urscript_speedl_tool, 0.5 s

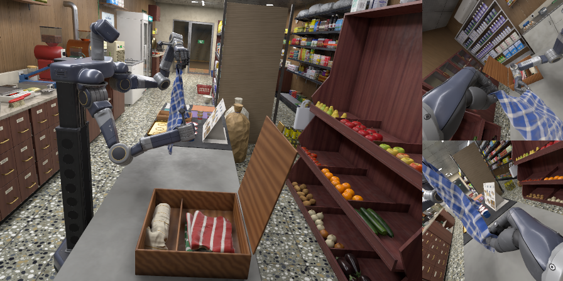R -129 464 1466, -64 35 69, 72 -5 69, 0, tips 15 38 125, 24 48 125, 5 47 125, -12 47 122, -28 89 109. L -161 167 1679, 19 90 -38, -23 42 88, 0, tips 14 -43 124, 24 -51 126, 3 -48 126, -12 -47 122, -28 -49 109. Base. Camera 745, 3 33 94, 100 -8 0

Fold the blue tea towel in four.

speedl(in_tool([0.013, -0.042, -0.070, -0.28, -0.32, 0.07]), a=5) # right
rq_move(254) # right
set_thumb([0.000, 0.000, 0.000]) # right
set_index([0.000, 0.000, 0.000]) # right
set_middle([0.000, 0.000, 0.000]) # right
set_ring([0.000, 0.000, 0.000]) # right
set_little([0.000, 0.000, 0.000]) # right
speedl(in_tool([-0.018, 0.049, 0.063, -0.02, 0.09, -0.51]), a=5) # left
rq_move(255) # left
set_thumb([0.000, 0.000, 0.000]) # left
set_index([0.000, 0.000, 0.000]) # left
set_middle([0.000, 0.000, 0.000]) # left
set_ring([0.000, 0.000, 0.000]) # left
set_little([0.000, 0.000, 0.000]) # left
set_base([0.000, 0.000, 0.000])
